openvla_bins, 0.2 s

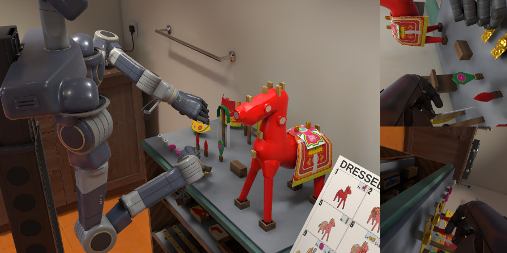R 40 128 1503, 63 11 77, -72 -28 63, 15, tips 17 26 106, 17 68 107, 6 44 74, -10 40 66, -22 39 60. L 41 -18 1607, 51 42 75, -72 -28 64, 15, tips 17 -26 106, 17 -68 108, 6 -44 74, -10 -40 66, -21 -39 59. Base. Camera 832, -4 -90 -44

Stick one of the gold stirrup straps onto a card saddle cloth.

131 136 135 128 127 128 39 128 128 128 128 128 128 128 128 128 128 128 128 128 128 128 128 128 128 128 128 128 41 128 128 128 128 128 128 128 128 128 128 128 128 128 128 128 128 128 128
